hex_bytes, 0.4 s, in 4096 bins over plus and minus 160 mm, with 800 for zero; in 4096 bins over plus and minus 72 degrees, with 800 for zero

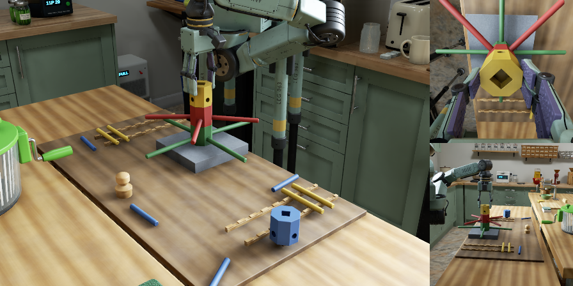R -39 415 1234, -1 100 0, -77 0 -64, 55. Base. Camera 621, 0 43 90, 100 1 0

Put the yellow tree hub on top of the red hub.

80180081080A7F77FF71D800800800
